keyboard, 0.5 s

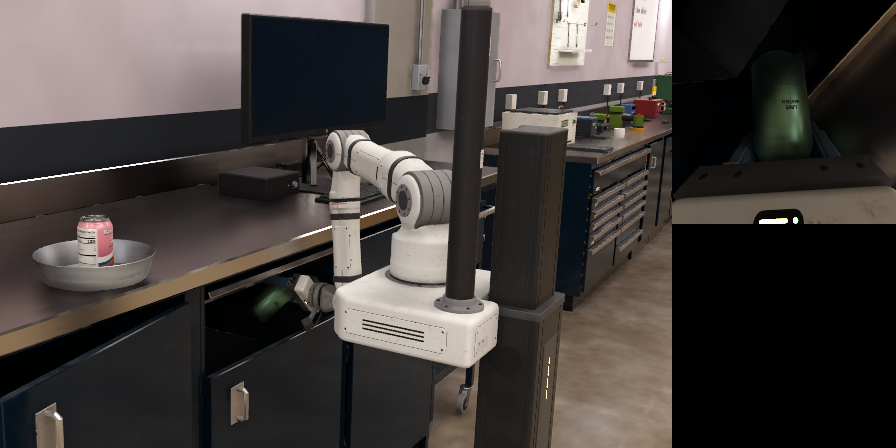R -143 621 2100, -86 2 51, -37 -71 -60, 64. Camera 1453, 1 21 98, 100 -3 0

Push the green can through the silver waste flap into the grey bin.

> d3 f28 s1 k6 l10 x4
